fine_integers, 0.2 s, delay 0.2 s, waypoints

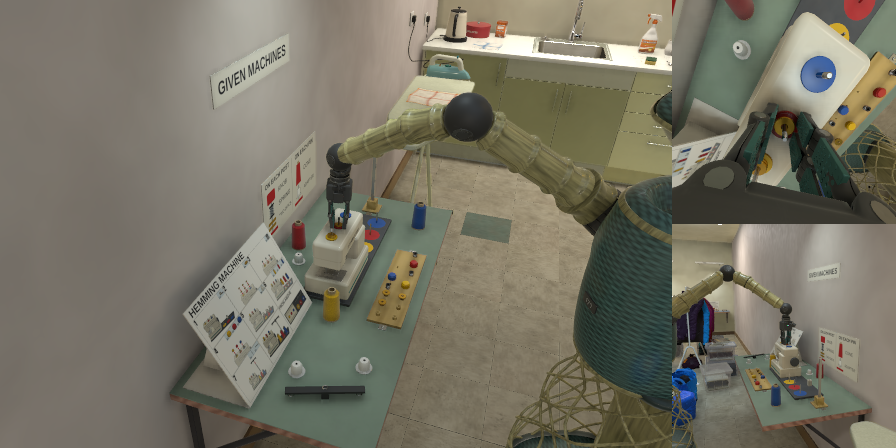R 785 -532 985, 0 0 -100, -99 16 0, 28. Base. Camera 921 979 1933, -7 -84 -54, -100 7 2
78462,-53235,98514,-20370,23876,-6,2770,0,0,0

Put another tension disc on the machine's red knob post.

78420,-53217,100482,-20401,23835,-34,3319,2,0,0
